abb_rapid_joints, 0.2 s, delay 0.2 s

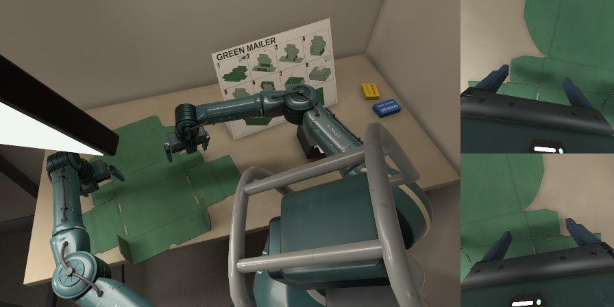R joints 93 16 -96 72 -95 76 -107, 587 -53 48, 23 4 -97, -26 -96 -10, 110. L joints 88 23 -87 43 93 -78 2, 667 216 47, 17 -16 -97, -31 -95 11, 110. Torso joints 301. Base. Camera 20 175 857, 47 -33 -82, -65 -76 -7
T_ROB_R: MoveAbsJ [93.1,16.2,-96.2,71.9,-95.4,76.5,-107.1], vmax, fine, tool0;
T_ROB_R: g_MoveTo 109.9;
T_ROB_L: MoveAbsJ [88.3,23.1,-87.2,42.8,93.2,-77.9,1.7], vmax, fine, tool0;
T_ROB_L: g_MoveTo 109.6;
Set_torso [301.3];
Set_base [0.0,0.0,0.0];

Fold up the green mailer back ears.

T_ROB_R: MoveAbsJ [90.4,15.1,-97.3,70.4,-97.0,74.0,-107.0], vmax, fine, tool0;
T_ROB_L: MoveAbsJ [85.4,22.5,-86.8,42.7,91.9,-75.5,1.9], vmax, fine, tool0;
Set_base [-0.1,-0.1,0.0];
